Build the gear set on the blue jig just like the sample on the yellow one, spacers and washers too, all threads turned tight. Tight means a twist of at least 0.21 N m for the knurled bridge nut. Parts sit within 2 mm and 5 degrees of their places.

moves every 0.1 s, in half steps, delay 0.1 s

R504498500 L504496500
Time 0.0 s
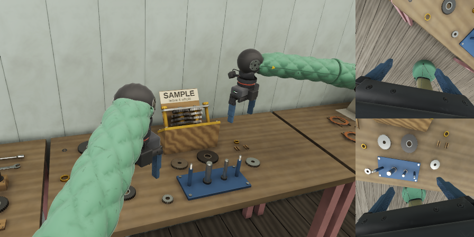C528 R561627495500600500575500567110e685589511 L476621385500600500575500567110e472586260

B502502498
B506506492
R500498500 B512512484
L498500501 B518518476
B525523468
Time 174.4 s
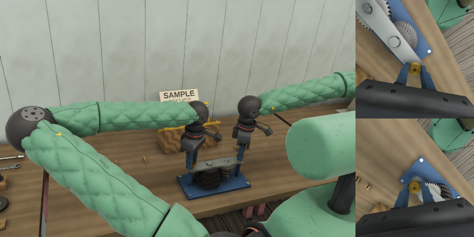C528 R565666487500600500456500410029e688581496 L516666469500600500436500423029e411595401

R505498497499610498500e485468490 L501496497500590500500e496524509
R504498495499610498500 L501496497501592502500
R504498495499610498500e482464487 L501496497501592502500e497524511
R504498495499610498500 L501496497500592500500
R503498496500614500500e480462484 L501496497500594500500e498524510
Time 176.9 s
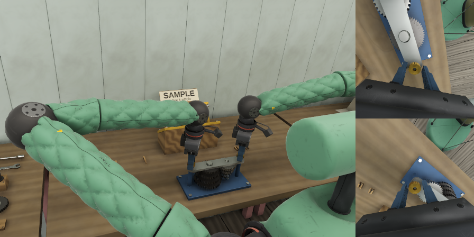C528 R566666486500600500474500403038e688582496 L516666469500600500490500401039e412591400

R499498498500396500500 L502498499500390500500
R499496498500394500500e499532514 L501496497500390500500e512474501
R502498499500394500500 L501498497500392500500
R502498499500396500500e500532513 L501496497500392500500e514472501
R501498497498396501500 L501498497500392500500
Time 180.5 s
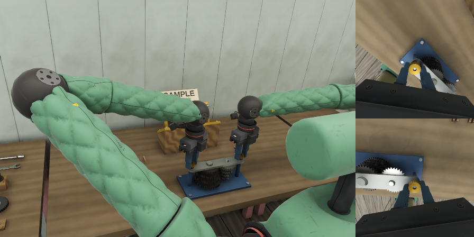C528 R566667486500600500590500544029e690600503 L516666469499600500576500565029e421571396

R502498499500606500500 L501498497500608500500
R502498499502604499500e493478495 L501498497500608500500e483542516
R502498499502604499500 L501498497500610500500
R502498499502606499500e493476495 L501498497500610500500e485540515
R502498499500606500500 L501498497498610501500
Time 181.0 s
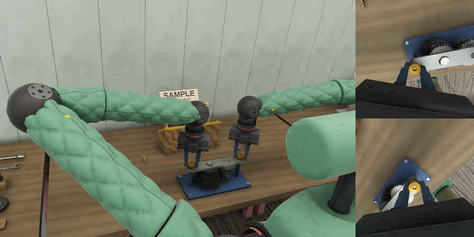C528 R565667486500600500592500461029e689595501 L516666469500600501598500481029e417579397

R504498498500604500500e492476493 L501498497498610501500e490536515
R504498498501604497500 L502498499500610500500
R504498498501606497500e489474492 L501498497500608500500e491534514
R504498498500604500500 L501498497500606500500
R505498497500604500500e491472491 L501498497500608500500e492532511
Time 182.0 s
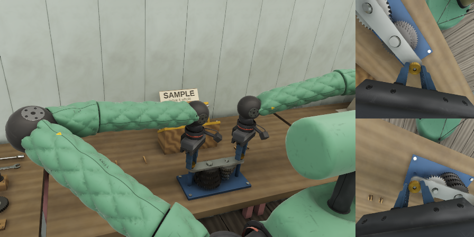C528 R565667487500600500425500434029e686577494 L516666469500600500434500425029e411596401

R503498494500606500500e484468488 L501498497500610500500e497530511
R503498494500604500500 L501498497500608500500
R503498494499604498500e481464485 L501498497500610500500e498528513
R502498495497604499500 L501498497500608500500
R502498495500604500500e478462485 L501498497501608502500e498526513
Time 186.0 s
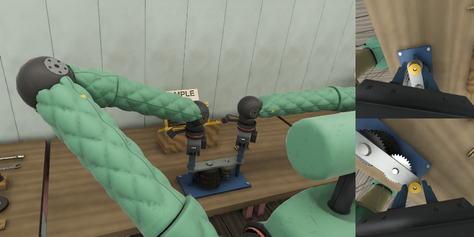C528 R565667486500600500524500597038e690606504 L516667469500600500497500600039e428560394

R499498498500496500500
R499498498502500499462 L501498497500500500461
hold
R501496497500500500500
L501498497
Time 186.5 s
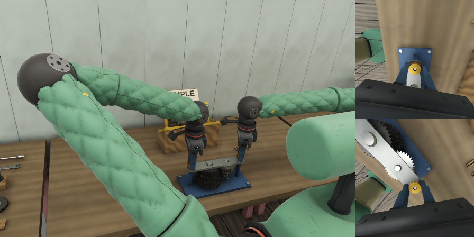C528 R565667486500600500514500599029e689607505 L516666469500600500486500599029e429559394

hold
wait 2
R501496497500544500500e496492500 L501498497502546499500e489522513
R501496497500586500500 L501498497502590499500
R501496497500606500500e495480496 L501498497500610500500
R501496497500604500500 L501498497500608500500e473550517
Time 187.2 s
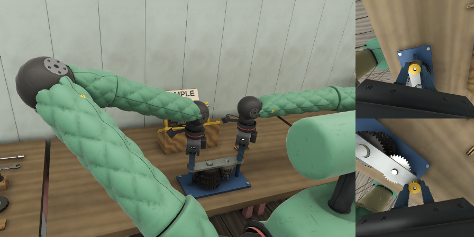C528 R565667486500600500551500586029e690604504 L516666469500600500526500596029e424565395

R503498496500606500500 L502498499502610499500
R501498497500604500500e495484496 L501498497500608500500e477548517
R501498497500604500500 L501498497500608500500
R501498497500606500500e495480496 L501498497500610500500e481544515
R501498497500606500500 L502498499500610500500
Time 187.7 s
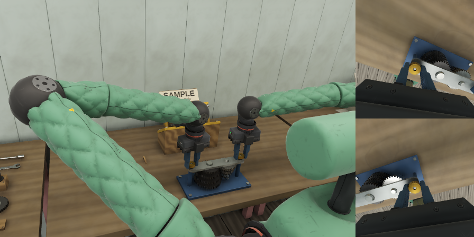C528 R565667486500600500600500507029e689598502 L516666469500600500595500530029e418576397

R503498496500606500500e494480494 L502498499500610500500e485540515
R503498496500604500500 L502498499500608500500
R503498496500604500500e493478495 L501498497500608500500e487538514
R503498496500602500500 L501498497500606500500
R503498496500604500500e490476494 L501498497500610500500e490536515
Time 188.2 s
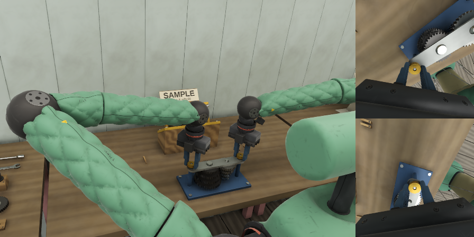C528 R565667486500600500563500422029e689591500 L516666469500600500577500436029e414585399

R503498496500604500500 L501498497500610500500
R503498496500604500500e490476494 L502498499500608500500e493532513
R503498496500606500500 L502498499500610500500
R503498496500602500500e489474492 L502498499500606500500e493532513
R503498496500604500500 L501498497500608500500
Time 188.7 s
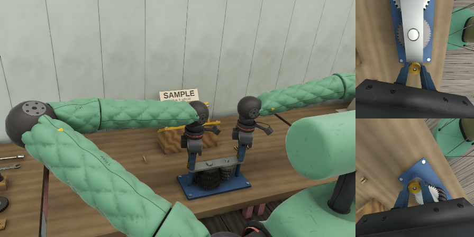C528 R565667486500600500482500402029e688585497 L516667469500600500497500400029e412591400

R503498496499604498500e486472491 L501500497500608500500e495530512
R503498496499604498500 L501500497500608500500
R503498496500604500500e485470490 L501500497500608500500e496530509
R503498496500604500500 L501500497500608500500
R503498496499604498500e482468487 L501500497500608500500e497530511
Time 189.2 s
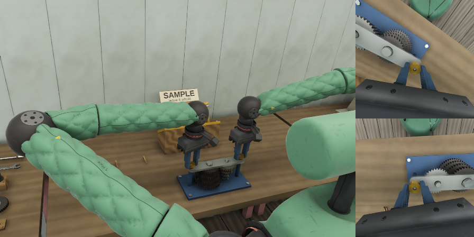C528 R565667487500600500409500458029e686576493 L516667469500600500415500448029e410598401

R503498496499604498500 L501500497500608500500
R502498495500604500500 L501500497500608500500e497528511
R503498496499606498500 L501500497500610500500
R503498496499598498510e475462484 L501500497500604500510e498524510
R503498496499560498509 L501500497500564500509
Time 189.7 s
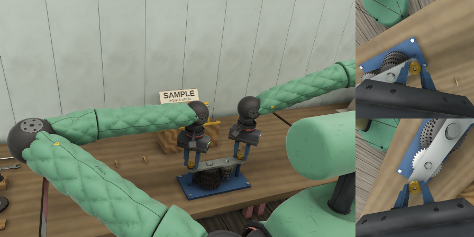C528 R565667487500600500419500559029e682563487 L516667469500600500415500552029e409605403

R503498496499522498500
hold
R500498500500494500500 L502496499501492502500
R501498497500458500500 L502496499501456502500
R501496497500418500500 L504496498500416500500e504488503
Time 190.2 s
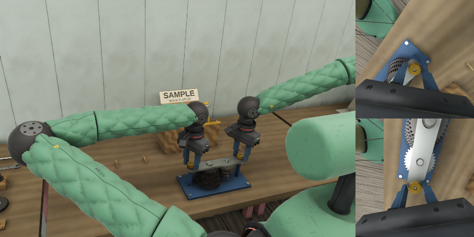C528 R565667486500600500430500571038e681562486 L516667469500600500424500566038e409606403

R502496499500398500500 L504498498500396500500
R502498499501396502500e508546528 L502498499500392500500e504482500
R501500497501396502500 L502498499500390500500
R501498497500396500500 L501496497500392500500e506480499
R502498499500396500500e502542521 L501498497500394500500
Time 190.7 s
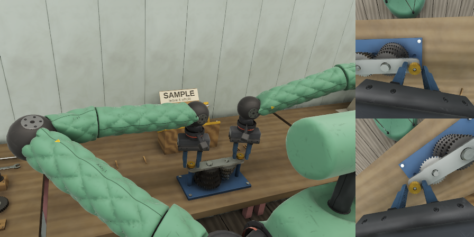C528 R565667486500600500401500483038e686574493 L516667469500600500404500472038e410600402

R501496497500398500500 L500496500501394502500
R501498497500396500500 L502496499500390500500e507480501
R502500499500396500500e501540520 L501496497502392499500
R502498499500396500500 L501498497500392500500
R501496497500398500500e502536517 L502496499500394500500e511480503
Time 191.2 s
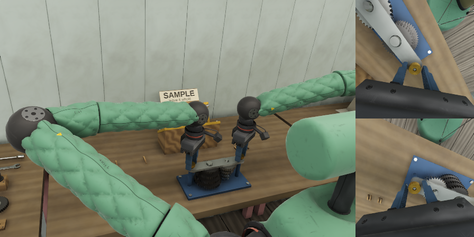C528 R565667486500600500449500414038e687582496 L516667469500600500462500407038e412594400

R499498498500396500500 L502498499500392500500
R501498497500394500500e500534516 L501496497500390500500e512474501
R502498499498396501500 L501498497500392500500
R502496499498396501500e500532513 L501496497500392500500e514474501
R502498499500398500500 L501498497500392500500
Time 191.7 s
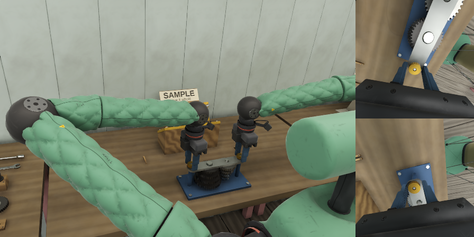C528 R566667486500600500550500413038e689591500 L516667469500600500565500424038e415585399

R499498498500396500500e496530514 L500496500500392500500e514472501
R501498497500396500500 L500498500500392500500
R501498497500394500500e497530511 L501496497500390500500e516470500
R501498497500396500500 L501498497500392500500
R501498497500396500500e497528511 L502496499502394499500e519468501
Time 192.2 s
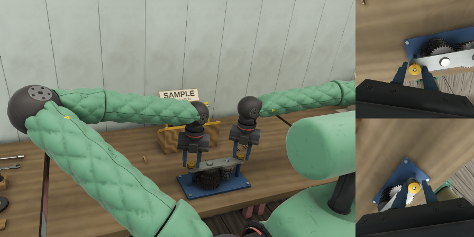C528 R566667486500600500600500490038e689598502 L516667469500600500599500513038e418577397

R499498498500396500500 L501498497500392500500
R499498498500394500500e496528509 L501496497500390500500e523464501
R502498499500394500500 L501498497500390500500
R502498499500394500500e498526508 L502496499501390502500e526462502
R501498497500396500500 L501498497500390500500e530460502
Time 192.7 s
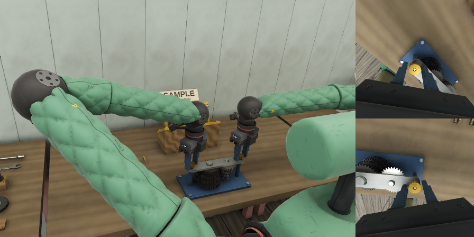C528 R566667486500600500565500576038e690604504 L516667469500600500543500590038e424566395

R501498497500404500500 L499496498502400499500
R501498497500438500500 L499496498502436499500
R499496498 L501496497500476500500
hold
R499498498500500500462 L499498498500500500462
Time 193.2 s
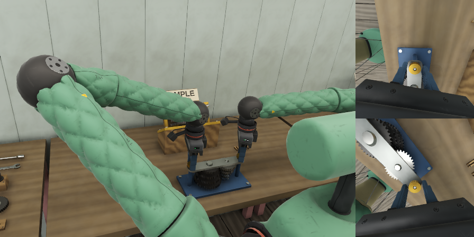C528 R566667486500600500514500599038e690608505 L516667469500600500486500599038e428560394

hold
hold
hold
hold
hold
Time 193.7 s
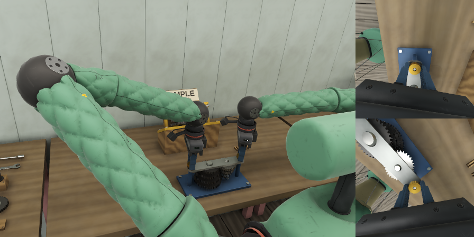C528 R566667486500600500514500599029e690608505 L516667469500600500486500599028e428560394

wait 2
R501496497500544500500e496492500 L501498497500546500500e490522515
R501498497500586500500 L501498497500590500500
R501498497500602500500e496482497 L501498497500606500500e474550519
R501498497500604500500 L501498497500608500500
R501498497500606500500e494480497 L501498497500610500500e477548517
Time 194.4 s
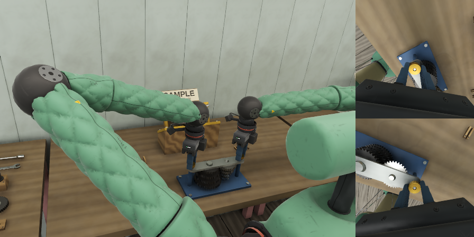C528 R566667486500600500566500575029e690604504 L516667469500600500545500589028e424566395

R501498497500606500500 L501498497500610500500
R501498497500604500500e494482497 L501498497500608500500e482544517
R501498497500606500500 L501498497500610500500
R501498497500604500500e494480497 L501498497500606500500e485542515
R501498497500602500500 L501498497500606500500
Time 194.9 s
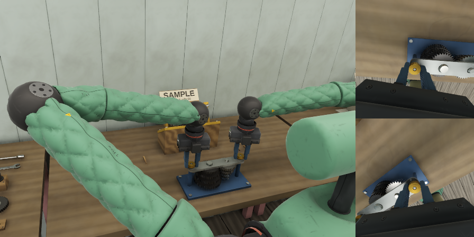C528 R565667486500600500599500488029e689598502 L516667469500600500599500510028e418577397

R504498498500604500500e493478495 L501498497500608500500e490538515
R503498496500606500500 L501498497500610500500
R503498496499604498500e491478496 L501498497500608500500e490536515
R503498496499602498500 L501498497501608502500
R503498496500602500500e490478494 L501498497501608502500e491536514
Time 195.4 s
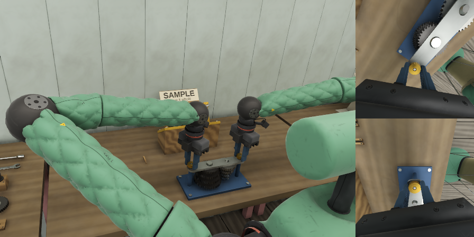C528 R565667486500600500539500408029e689590499 L516667469500600500554500416028e414587399

R503498496499604498500 L501498497500608500500
R503498496499606498500e489474492 L501498497500608500500e493532513
R503498496500606500500 L501498497500610500500
R503498496500604500500e489474492 L501498497501610502500e496530514
R503498496499604498500 L501498497501610502500
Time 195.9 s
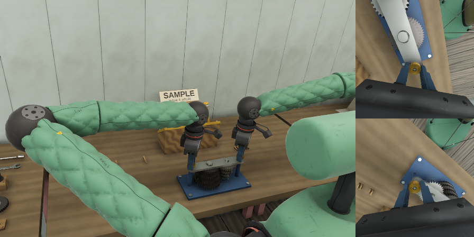C528 R565667487500600500455500411029e688584497 L516667469500600500468500405028e412593400

R503498496499604498500e486470491 L501498497500608500500e495530512
R503498496499606498500 L501498497500608500500
R502498495500606500500e484468488 L501500497500610500500e497528511
R502498495500606500500 L501500497500610500500
R502498495500604500500e482468487 L501500497500608500500e498528513
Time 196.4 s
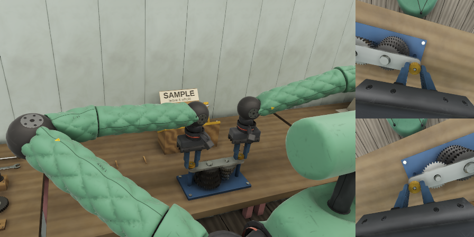C528 R565667487500600500401500486028e686574493 L516667469500600500403500475028e410600402

R502498495500606500500 L501500497500610500500
R502498495500602500500e479464486 L501500497500608500500e498526510
R502498495500598500510 L501500497501602502510
R502498495500562500500 L501500497501566502500
R502498495500522500500
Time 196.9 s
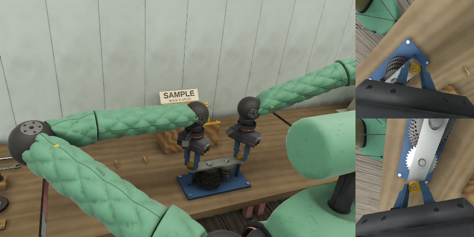C528 R566668486500600500430500571038e682563487 L516667469500600500425500566038e409607403

hold
R500496500500492500500 L503496501500492500500
R500496500500456500500 L503496501500456500500e505494504
R502498499500420500500e505538522 L502496499500416500500
R504500498500402500500 L501496497500396500500
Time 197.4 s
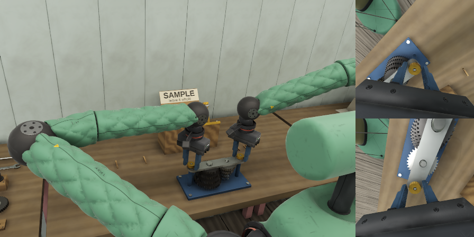C528 R565668486500600500413500549038e683567489 L516667469500600500409500541038e409605403

R501498497500396500500e506546528 L503498496500392500500e504482500
R501498497500394500500 L502498499500390500500
R502498499500394500500e506544524 L502496499500390500500e507480501
R502498499500398500500 L502498499500392500500
R501498497500396500500e501538520 L501496497500392500500e507478501
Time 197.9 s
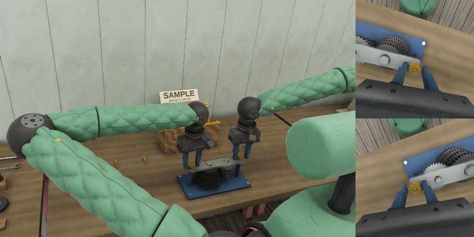C528 R566668486500600500406500466038e686575493 L516667469500600500411500455038e410600402

R501498497500394500500 L501498497500390500500
R502498499500396500500e501538520 L501498497500392500500e509478500
R502498499500396500500 L501498497500392500500
R501498497500394500500e500536516 L502496499500392500500e509476500
R501498497500396500500 L502496499500392500500
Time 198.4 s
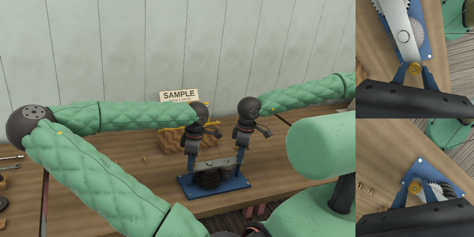C528 R566668486500600500484500401038e688586498 L516667469500600500499500400038e412592400

R499496498500396500500e500534516 L499496498500390500500e512476501
R501498497500398500500 L501498497500392500500
R501498497500396500500e499532514 L501498497500392500500e513474502
R502498499500394500500 L502498499500390500500
R500498500500396500500e498530513 L502496499500392500500e514472501
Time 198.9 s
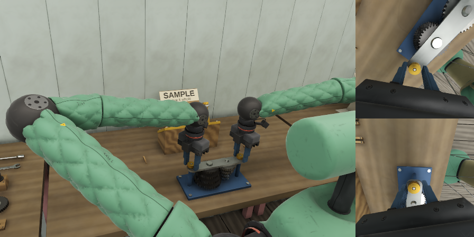C528 R566667486500600500572500430038e689593500 L516667469500600500584500446038e415584399

R501498497499396498500 L501498497500392500500
R501498497499394498500e497528511 L499496498500390500500e516470500
R499498498500396500500 L501496497500392500500
R501498497500396500500e498528510 L502496499500394500500e519470501
R501498497500396500500 L502498499500392500500
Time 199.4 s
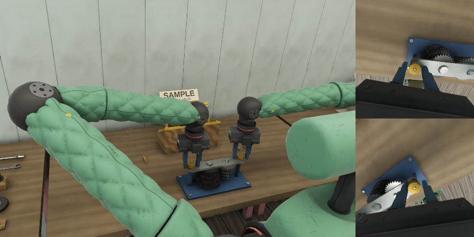C528 R566668486500600500598500519038e689600503 L516667469500600500591500541038e419575397

R502496499500396500500e498528510 L502496499500392500500e522466502
R500496500500396500500 L501496497500392500500
R499498498500398500500e496526509 L501498497501394502500e523462501
R501500497500396500500 L499498498501392502500
R501498497500402500500e497524506 L499496498502396499500e528462501
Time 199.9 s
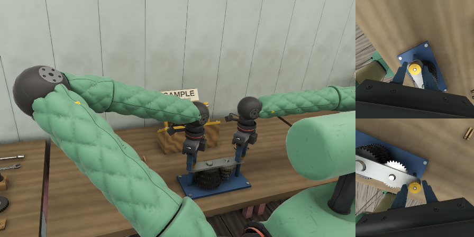C528 R566668486500600500540500592038e690606504 L516667469499600500514500599038e425564395

R501498497500440500500 L501498497502436499500
R499496498500474500500
hold
R499498498500500500462 L499498498500500500462
hold
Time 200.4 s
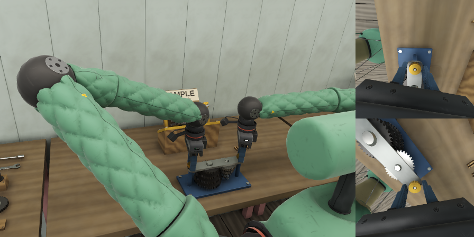C528 R566668486500600500514500599038e690608505 L516667469500600500486500599038e428561394

hold
L501496497
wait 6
R501496497500544500500 L501496497500544500500
R501496497500586500500e495486498 L501496497500590500500e476544515
R501496497500604500500 L501496497500608500500
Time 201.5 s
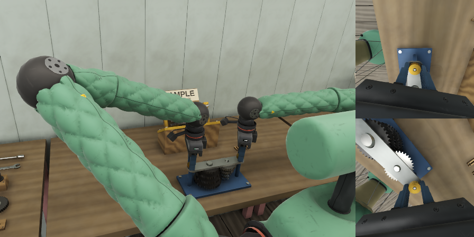C528 R566668486500600500534500594028e690606504 L516667469500600500507500600029e425564395

R501498497500606500500e495480496 L503496496500608500500e474550516
R501498497500606500500 L503496496500610500500
R501498497500602500500e494482497 L503496496500608500500e479546516
R501498497500604500500 L503496496500608500500
R501498497500604500500e494482497 L503496496498608501500e482542517
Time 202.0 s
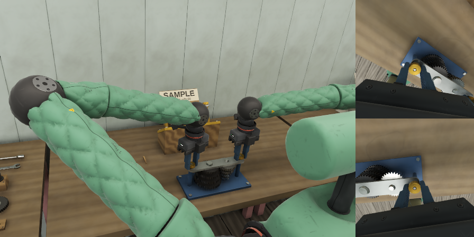C528 R565668486500600500596500526028e690600502 L516667469500600501588500548029e419576397

R501498497500602500500 L501496497498608501500e485538515
R501498497500604500500 L503496496498610501500
R503498496500604500500e494482497 L501496497498608501500e488538516
R503498496500604500500 L501496497500608500500
R503498496500602500500e491480496 L501496497500606500500e490534512
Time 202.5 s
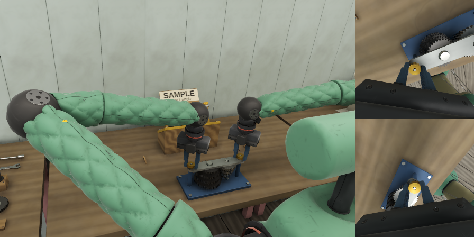C528 R565668486500600500577500437028e689593501 L516667469500600500588500453029e415585399

R503498496500604500500 L501496497500608500500
R503498496500604500500e490478494 L501496497500608500500e491534514
R503498496500604500500 L501496497500608500500
R503498496500602500500e490476494 L501496497501608502500e493532513
R503498496500604500500 L501496497501608502500
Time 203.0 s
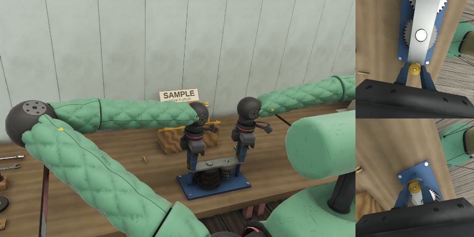C528 R565668486500600500493500400028e688586498 L516667469500600500509500400029e412593400

R503498496500604500500e489474492 L501496497500608500500e497530511
R503498496500604500500 L501496497500608500500
R503498496500604500500e488472490 L501496497500610500500e495528512
R503498496500602500500 L501496497500608500500
R502498495500604500500e485470490 L503496496500610500500e497528511
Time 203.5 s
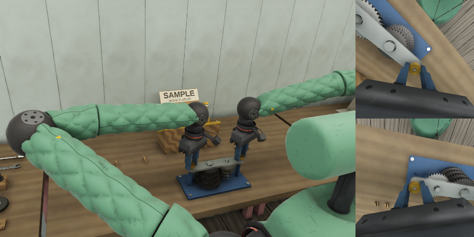C528 R565668487500600500415500447028e686577494 L516667469500600500421500438029e410599402

R502498495500606500500 L501496497500610500500
R502498495500606500500e482468487 L501496497500610500500e497528511
R502498495500598500500 L502498499500602500500
R501496497499568498500 L502498499500570500500
L502498499500530500500
